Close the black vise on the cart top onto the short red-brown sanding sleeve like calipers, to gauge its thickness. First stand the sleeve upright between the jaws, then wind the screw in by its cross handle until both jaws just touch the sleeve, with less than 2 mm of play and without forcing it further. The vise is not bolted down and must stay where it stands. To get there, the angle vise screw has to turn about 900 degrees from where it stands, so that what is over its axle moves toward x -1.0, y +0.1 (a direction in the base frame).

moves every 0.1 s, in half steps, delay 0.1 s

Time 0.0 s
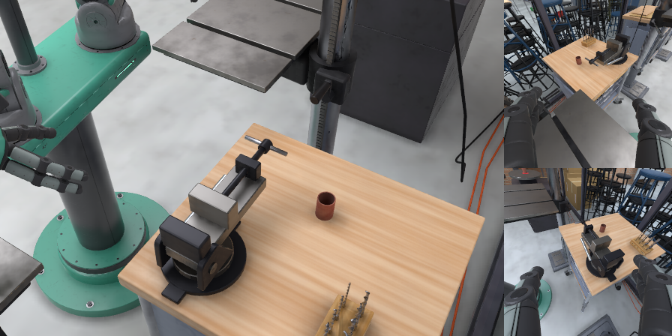C548 R426652391572560535553487416126t500425646i512574647m488574647e339587413 L487652521527559424404513476126t500575645i512426647m488426647e422585609

hold
R515502506497500501500t500506500i500494500m500494500 L487506507503504504500
R535506510495500502500t500512500i500489500m500489500 L469516519505510507500
R559510517491500504500t500511500i500489500m500489500 L450526532508516514500
R579512518487502507500t500509499i500490499m500490499 L437532543511522517500
R592514524485502506500t500507500i500489500m500489500 L429536545512526520500
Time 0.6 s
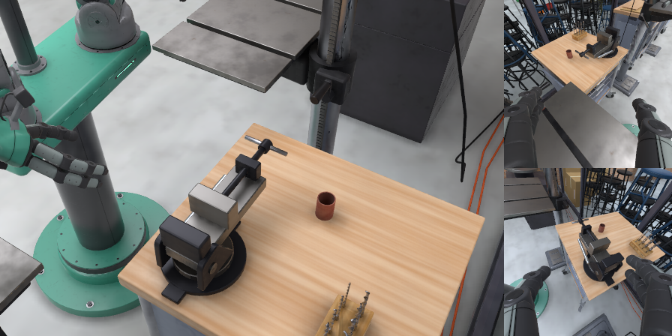C548 R436654394570563532553484417108t500437646i512562647m488562647e345586414 L479656526516564425401507485126t500575645i512426647m488426647e420585610

R598516525484502505500t500506500i500489500m500489500 L431538546512526520500
R601518524483504506500t500506500i500488500m500488500 L442532539511522517500
R601518524483504506500t500506500i500496500m500496500 L456524530509516512500
R600516526483502506500t500507500i500496500m500496500 L473516519507510508500
R602516527483502506500i500500499m500500499
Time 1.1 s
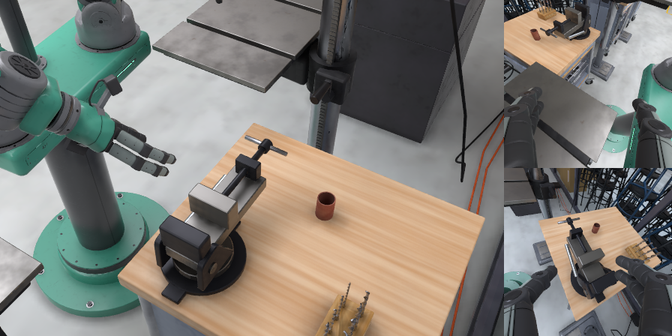C548 R462659401566572522553475419084t500447646i512548647m488548647e368582420 L463664536494571430400494503126t500575645i512426647m488426647e418584612

R601518524484504505500t500506501i500491500m500491500
R601520524484504505500t500499500i500498500m500498500 L500500500
R601522524483502506500t500501499i500499500m500499500
R601526524483502506500t500513499i500492500m500492500
R598532525484502505500t500503500i500502500m500502500
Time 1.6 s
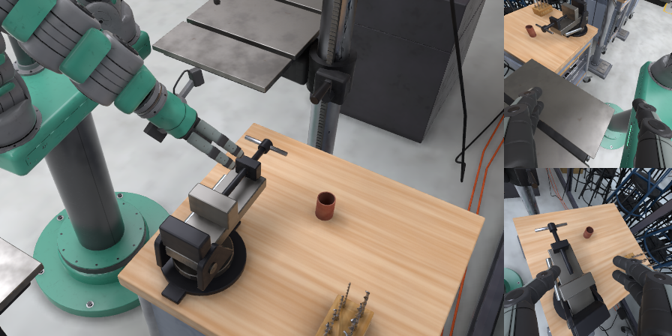C548 R492665408561579509555467423071t500454646i512543647m488543647e401582432 L462665537492572431400493504126t500575645i512426647m488426647e419584611

R596536525484504505500t500499500i500503500m500503500
R595542523483504506500
R593546522484502505500
R592548524484502505500
R589556522483502506500
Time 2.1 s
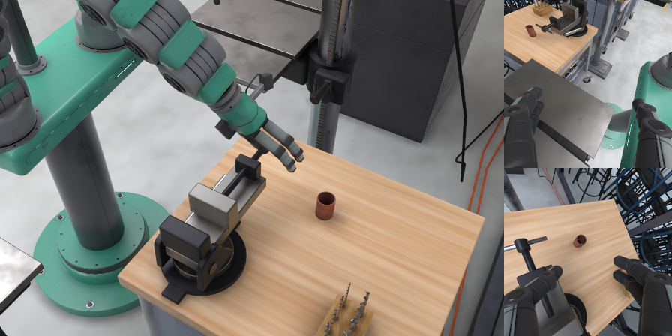C548 R517677415556583496556459428074t500454646i512545647m488545647e428590445 L462665537492572431400493504126t500575645i512426647m488426647e419584611

R585554520484502505500
R579554518485502503500
R566550516486502504500
R554536514489502503500
R533526507493500501500
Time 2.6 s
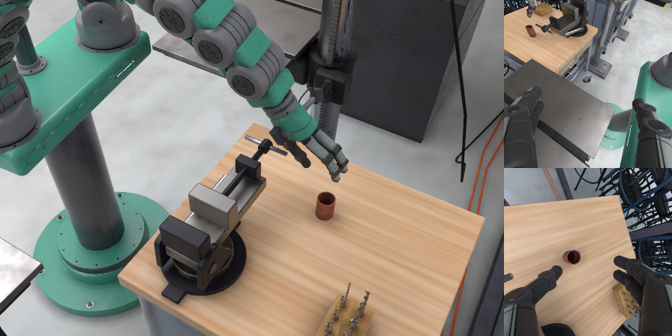C548 R536690420551585484557453432075t500454646i512545647m488545647e448605455 L462665537492572431400493504126t500575645i512426647m488426647e419584611

R514508503
hold
hold
R502504501502500501500i500499500m500499500
R503522499503500511500t500505500i500495500m500495500
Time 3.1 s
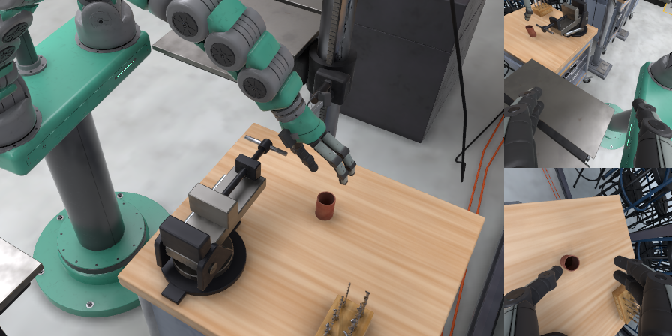C548 R538692420551584484557453433075t500454646i512545647m488545647e449606455 L462665537492571431400493504126t500575645i512426647m488426647e419584611

R504542497507500520500
R503560499510500528500i500495500m500495500
R505566498510500531500t500505500i500495500m500495500
R504566497510500528500t500505500i500495500m500495500
R501564498509500521500t500505500i500495500m500495500
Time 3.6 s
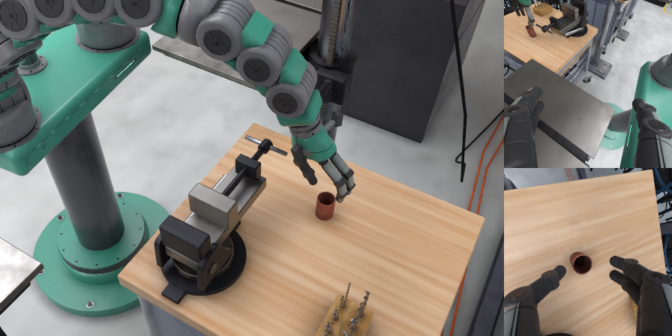C548 R538705420531594490565471430062t500460646i512539647m488539647e458617447 L462665537492571430400493504126t500575645i512426647m488426647e419584611

R500554500505500512500t500505500i500495500m500495500
R502536501t500505500i500495500m500495500
R500522500t500505500i500495500m500495500
R500508500t500505500i500495500m500495500
Rt500505500i500495500m500495500
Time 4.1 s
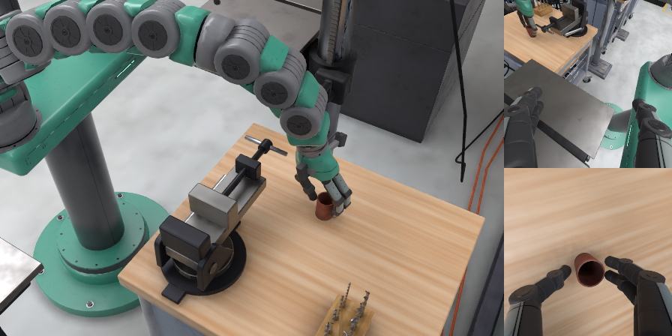C548 R538715420524597492567477430046t500468646i512531647m488531647e464627442 L462665537492571431400493504126t500575645i512426647m488426647e419584611

Rt500505500i500495500m500495500
Rt500505500i500495500m500495500
Rt500506500i500495500m500495500
Rt500506500i500495500m500495500
Rt500501500i500499500m500495500
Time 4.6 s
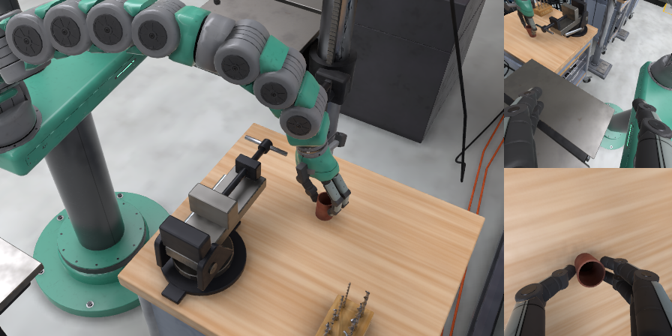C548 R538715420524597492567477430033t500475646i512525647m488525647e464627442 L462665537492571431400493504126t500575645i512426647m488426647e419584611

Rt500504498i500497499m500497499
Rt500509497i500493498m500495498
Rt500511497i500492498m500494498
hold
R500496500t500510497m500493498
R500476500i500492498
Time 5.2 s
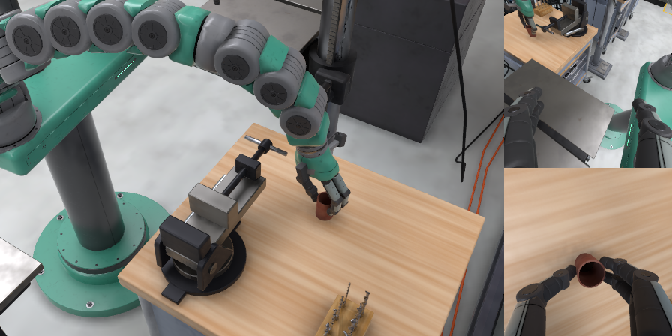C548 R538715420524597492567477430031t500476645i512524647m488524646e464627442 L462665537492571431400493504126t500575645i512426647m488426647e419584611

R500452500t500510497m500492498
R500426500e485468498
R498410499499500497500t500511497e479460500
R496398498498498495500i500491498
R490396497498494495500
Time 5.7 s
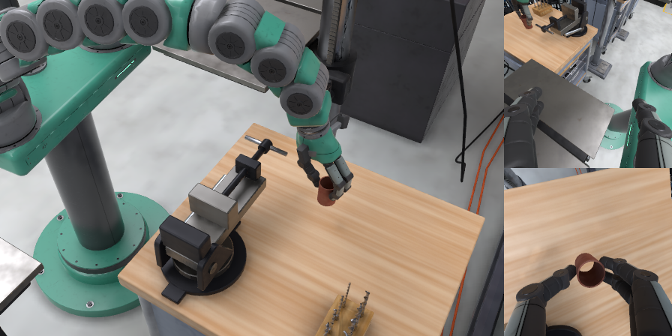C548 R538698420526596491567475430031t500476645i512524647m488524646e459617442 L462665537492571431400493504126t500575645i512426647m488426647e419584611

R472402489499492497500
R453416478501490503500
R432438469502490505500
R415462464502490508500
R406484459502490505500
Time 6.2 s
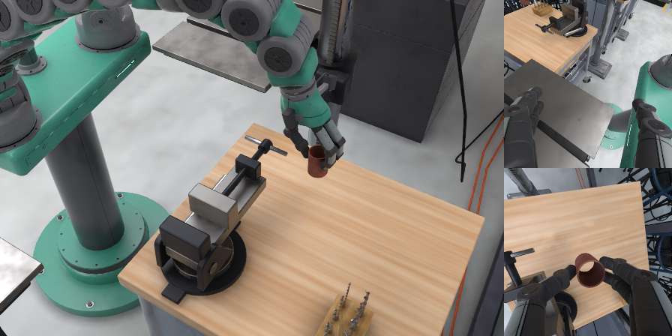C548 R526676415527596493572475436031t500476646i512524647m488524646e447600442 L462665537492571431400493504126t500575645i512426647m488426647e419584611

R401498456501490503500
R401504459501490503500
R401504459501488503500
R402506457501488503500
R404504458499490502500
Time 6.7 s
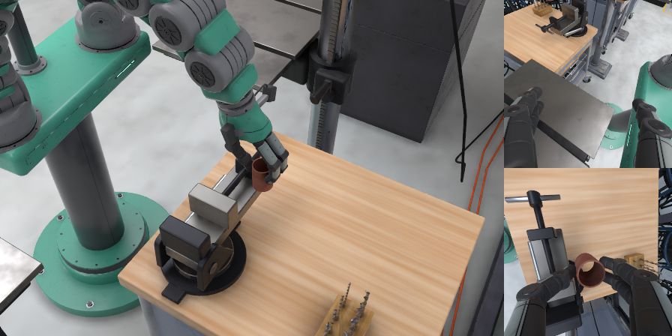C548 R499676403526597498579477443031t500476646i512524647m488524646e429589439 L462665537492571430400493504126t500575645i512426647m488426647e419584611

R409504461499492502500
R419504464499492502500
R438502472499494502500
R456502480
R478502490
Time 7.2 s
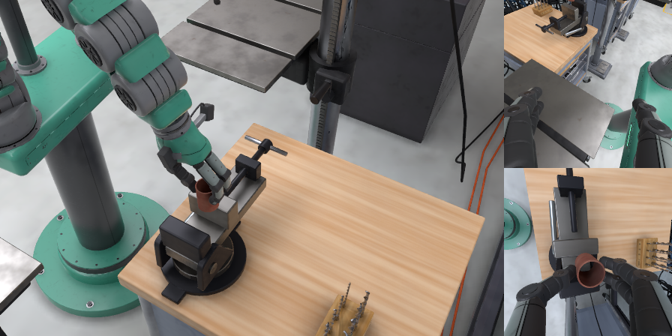C548 R479676394526596499583477449031t500476646i512524647m488524646e416584434 L462665537492571430400493504126t500575645i512426647m488426647e419584611

hold
hold
R498512499
R497526501
R499538502
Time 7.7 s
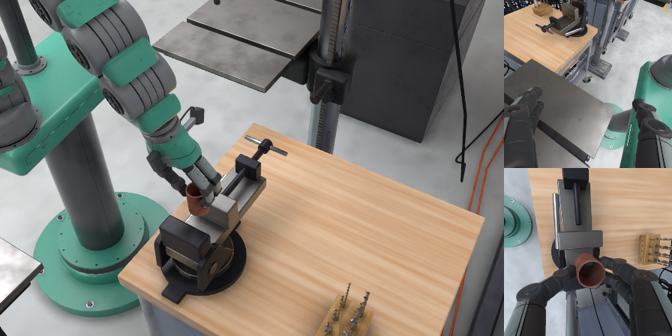C548 R477678393526597498583477449031t500476646i512524647m488524646e416585433 L462665537492571431400493504126t500575645i512426647m488426647e419584611

R499542502
R500542500
R500540500
R500536500
R500530500
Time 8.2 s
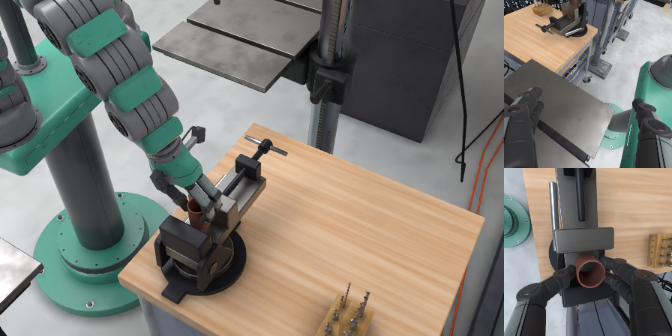C548 R476689393526597499583477449031t500476646i512524647m488524646e418590431 L462665537492571431400493504126t500575645i512426647m488426647e419584611

R500522500
R500516500
hold
hold
hold
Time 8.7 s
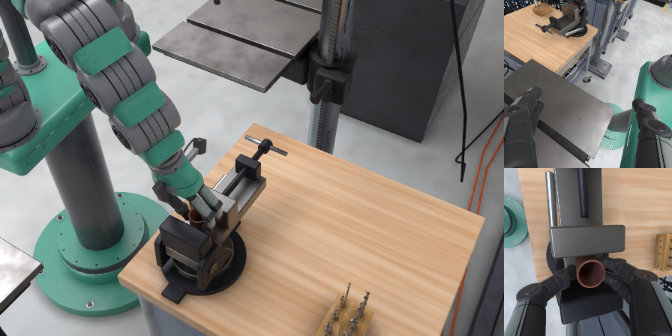C548 R476694393526597499583477449031t500476646i512524647m488524646e419592430 L462665537492571431400493504126t500575645i512426647m488426647e419584611

Rt500507498i500496499m500496499
Rt500486503i500514502m500517503
Rt500453499i500539501m500544500
Rt500432486i500562490m500567487
Rt500444481i500556485m500559481
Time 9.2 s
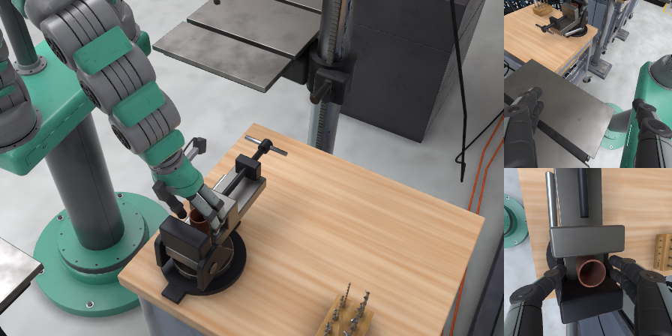C548 R476694393526597499583477449087t500446648i512549650m488552650e419592430 L462665537492571431400493504126t500575645i512426647m488426647e419584611

Rt500466481i500535485
Rt500484488i500520488m500517489
Ri500512491
hold
hold
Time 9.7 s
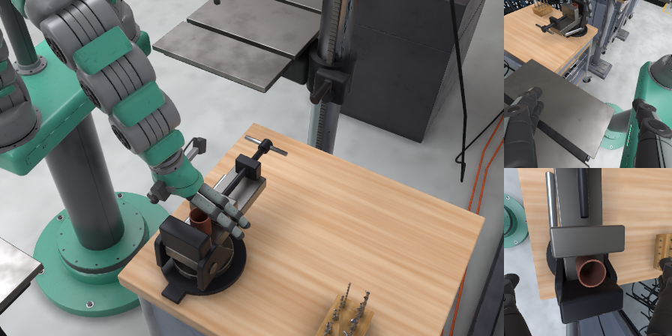C548 R476694393526597499583477449126t500399626i512600630m488602629e419592430 L462665537492571431400493504126t500575645i512426647m488426647e419584611

R507486508t500499499m500501499
R519468520
R533456532493494505500
R546452541484488509500e542488581
R556458552477486512500
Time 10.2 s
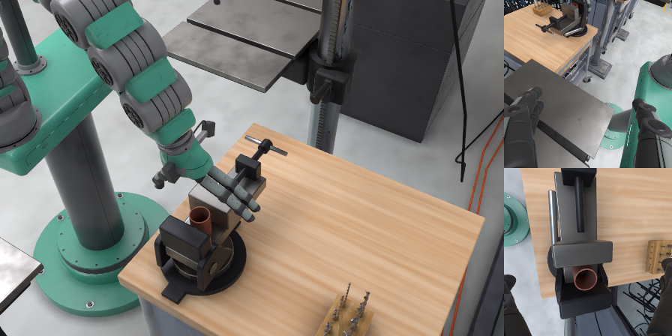C548 R483685400522597494586477454126t500398626i512600630m488603629e424589441 L462665537492572431400493504126t500575645i512426647m488426647e419584611

R564468558473484515500
R565480564472484517500
R567488565472482514500
R566496562472482514500
R568496563472484514500
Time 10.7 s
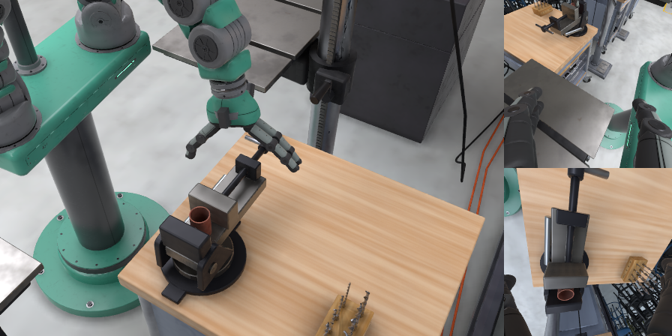C548 R500680416512595470595480474126t500398626i512600630m488603628e439595466 L462665537492572431400493504126t500575645i512426647m488426647e419584611

R566500566473484515500
R569500566472482514500
R569502566472482514500
R567502565474482513500e552554531
R563506560474484513500e557548534
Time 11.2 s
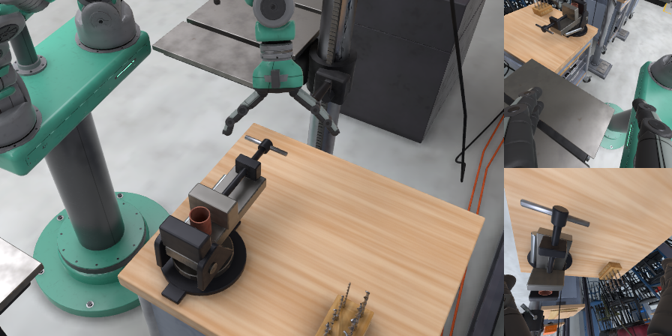C548 R518680434505585448599490494126t500398626i512600630m488603628e453610479 L462665537492572431400493504126t500575645i512426647m488426647e419584611

R562510557474484513500e559552542
R558520553474486513500e559560546 L500500500
R555528553474486513500e558568553
R547536544481488510500e548562549
R535536535488492505500e533542539
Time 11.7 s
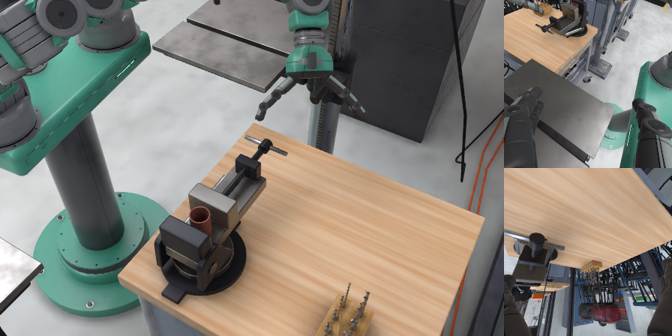C548 R533685448504572431600502508126t500398626i512600630m488603628e468626491 L462665537492572431400493504126t500575645i512426647m488426647e419584611

R519526520e519524524
R509512509e508508511
hold
hold
hold
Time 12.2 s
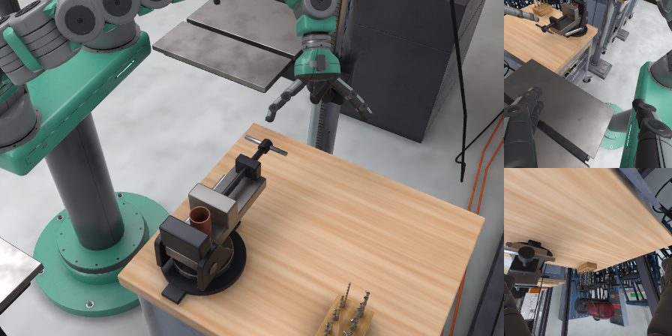C548 R536689450504571430600503509126t500398626i512600630m488603628e471629494 L462665537492571431400493504126t500575645i512426647m488426647e419584611

R488510493
R475520486
R468526483
R466528483
R466538488
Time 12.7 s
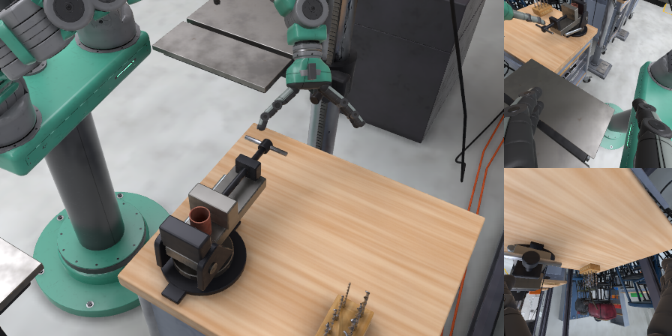C548 R531693448505571429600503509126t500398626i512600630m488603628e467626495 L462665537492571431400493504126t500575645i512426647m488426647e419584611

R469540494
R480544498500500500500
R488552500
R503554499
R515550494
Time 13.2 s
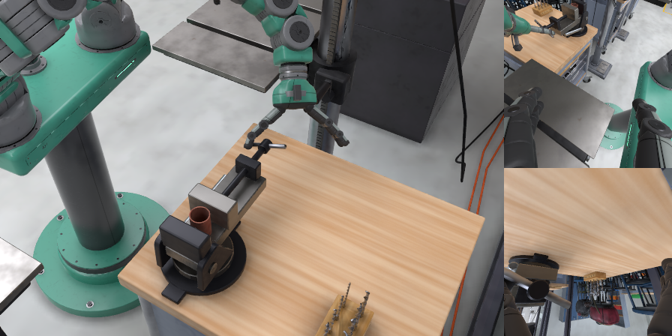C548 R525707446504571429600503509126t500398625i512600630m488603628e465630497 L462665537492571431400493504126t500575645i512426647m488426647e419584611

R527544485
R535538478
R543522471
R550500471
R544482470
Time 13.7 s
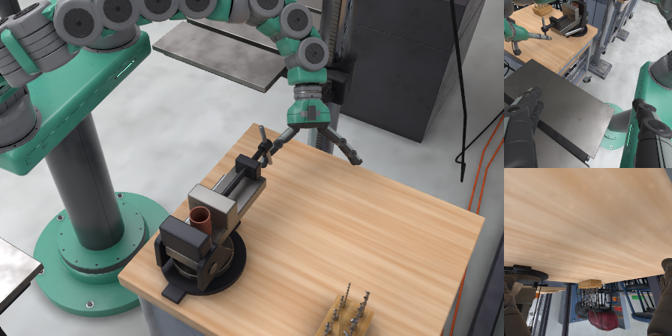C548 R535715440504571430600503508126t500398625i512600630m488603628e474641488 L462665537492571430400493504126t500575645i512426647m488426647e419584611

R537462475
R520452484
R506446494
R495446502
R486450508
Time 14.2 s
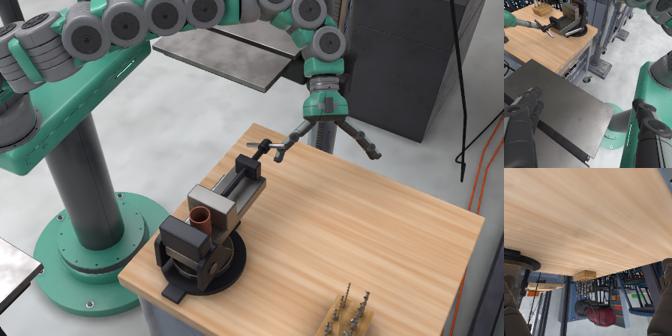C548 R540702437504571429600502508126t500399626i512600630m488603628e475638485 L462665537492571431400493504126t500575645i512426647m488426647e419584611

R475456516t500499499
R467464523t500498499
R457478529
R453494531
R453518527t500498498
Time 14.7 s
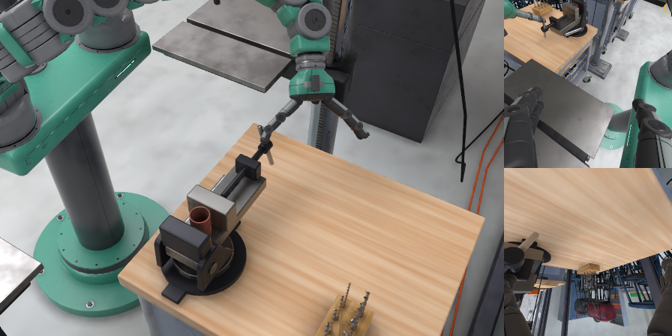C548 R530695443505570429600502510126t500399627i512600630m488603628e466626493 L462665537492571431400493504126t500575645i512426647m488426647e419584611

R464536524
R478546515t500498498
R491556509
R504556500
R513552493
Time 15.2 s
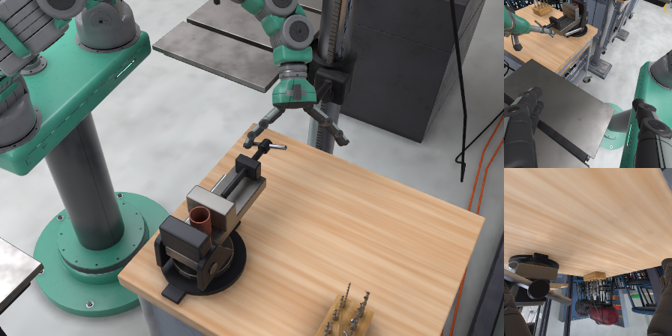C548 R525707446504571429599503509126t500397625i512600630m488603628e465630497 L462665537492571431400493504126t500575645i512426647m488426647e419584611

R525544484t500500499
R535536478
R543524471t500500499
R551502469
R544482470
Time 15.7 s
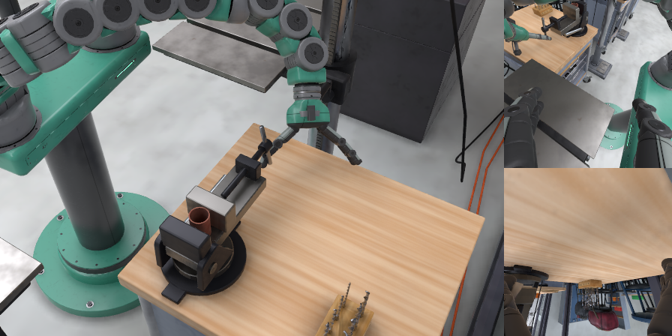C548 R534715441504571430600503509126t500399626i512600630m488603628e472639490 L462665537492571430400493504126t500575645i512426647m488426647e419584611

R537462475
R522452485
R508448493
R496446503t500497497
R486450508
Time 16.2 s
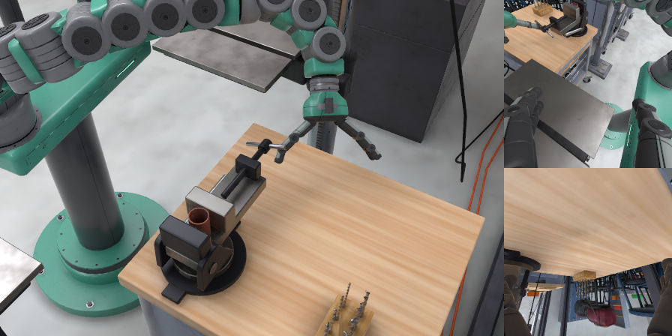C548 R540702437504571429600502509126t500400627i512600630m488603628e475638485 L462665537492571431400493504126t500575645i512426647m488426647e419584611

R476456514t500496497
R468462521t500495496
R458476527
R453494531t500496496
R452516528
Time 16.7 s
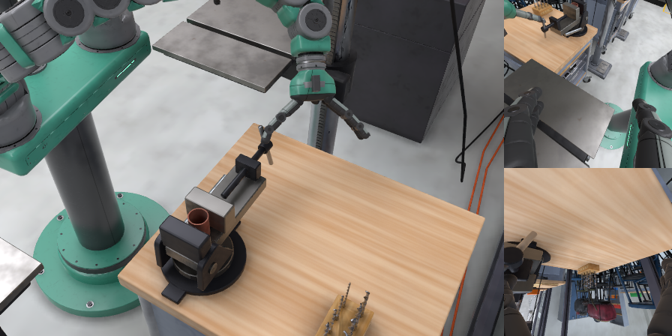C548 R530695443505571429600502509126t500399627i512600630m488603628e467626493 L462665537492571431400493504126t500575645i512426647m488426647e419584611

R463534525t500495495
R475546516
R489554508
R503556499
R515554494t500495495
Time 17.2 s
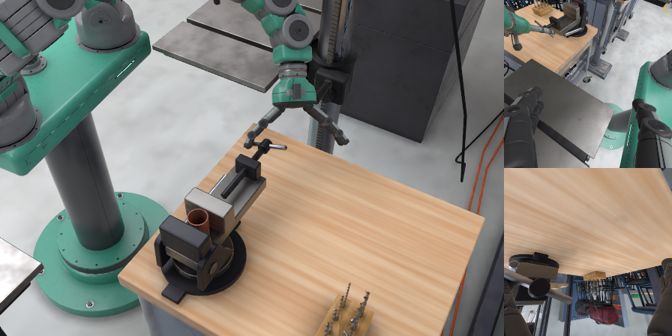C548 R525707446504571429599503509126t500398626i512600630m488603628e465630497 L462665537492571431400493504126t500575645i512426647m488426647e419584611

R526546487t500495495
R535536478
R543524471t500496495
R549506470t500496494
R541490472
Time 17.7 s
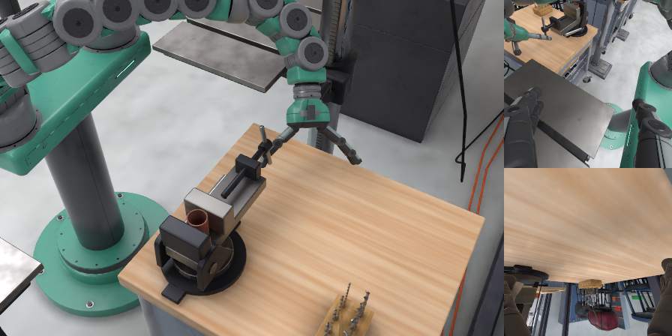C548 R535715441504571430600503508126t500399626i512600630m488603628e473641488 L462665537492571430400493504126t500575645i512426647m488426647e419584611

R532474479
R519474486
R509478491
R505484496t500493493
R502488496t500492493
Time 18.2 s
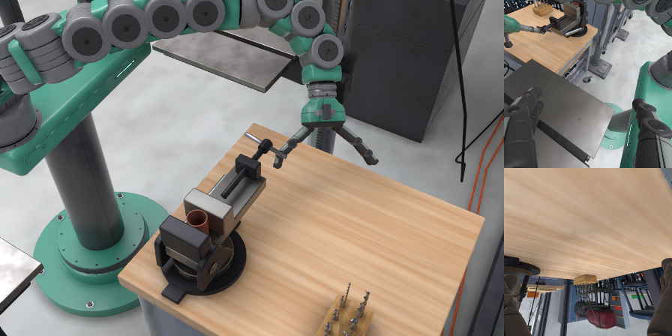C548 R540709437504571429600502508126t500400626i512600630m488603628e476642485 L462665537492571431400493504126t500575645i512426647m488426647e419584611

R501494498
hold
Rt500493493
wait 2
R499506502t500494493
R498510504
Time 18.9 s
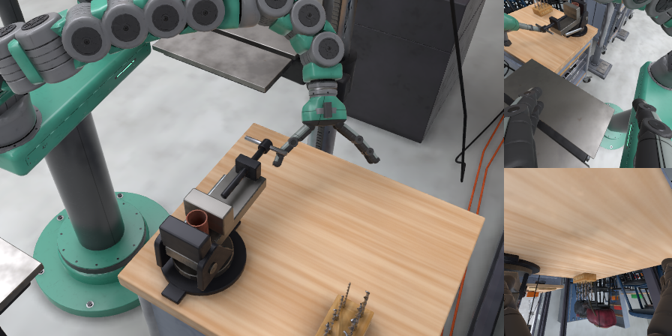C548 R540709437505571429600502509126t500398625i512600630m488603628e476642485 L462665537492571431400493504126t500575645i512426647m488426647e419584611

R508508514t500497497
R519500527t500499499
R529486539500496500500t500499500
R531470542500494500500t500500499
R523458538500486500500e496476528
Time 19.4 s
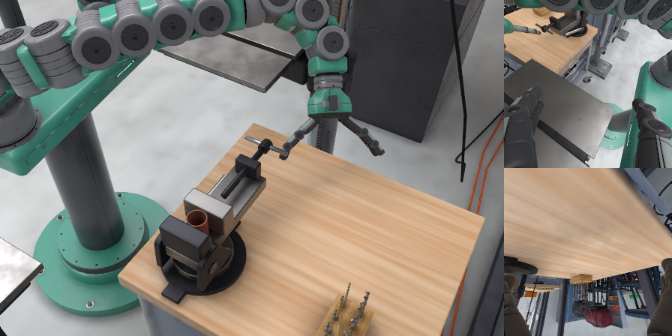C548 R545706445506571430599503511126t500398625i512600630m488603628e479647488 L462665537492572431400493504126t500575645i512426647m488426647e419584611

R511444529500478500500e476434528
R500434521500474500500e460408526
R493428512500470500500
R492428507500468500500
R490432501500470500500
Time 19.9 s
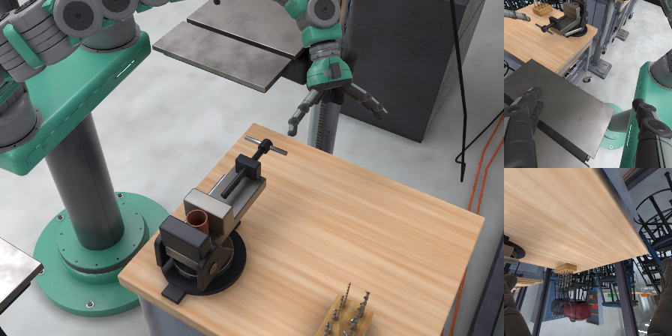C548 R546689450523571433593503536126t500400626i512600630m488603628e468625494 L462665537492571431400493504126t500575645i512426647m488426647e419584611

R489442499500474500500
R489452499500480500500
R494468499501486498500
R496484498
hold
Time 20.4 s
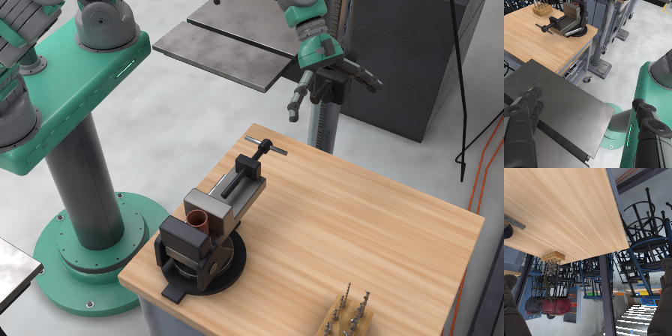C548 R544678450534570438586503550126t500400626i512600630m488603628e459613496 L462665537492571431400493504126t500575645i512426647m488426647e419584611

hold
hold
hold
hold
hold
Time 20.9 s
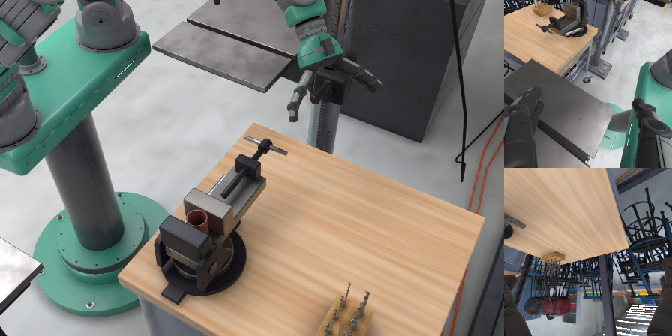C548 R544678450534570438586502550126t500400626i512600630m488603628e459612496 L462665537492571431400493504126t500575645i512426647m488426647e419584611

hold
hold
hold
hold
hold
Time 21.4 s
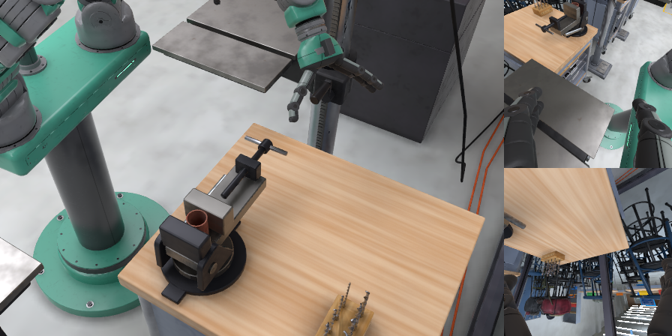C548 R544678450534570438586502550126t500400626i512600630m488603628e459612496 L462665537492571431400493504126t500575645i512426647m488426647e419584611

done
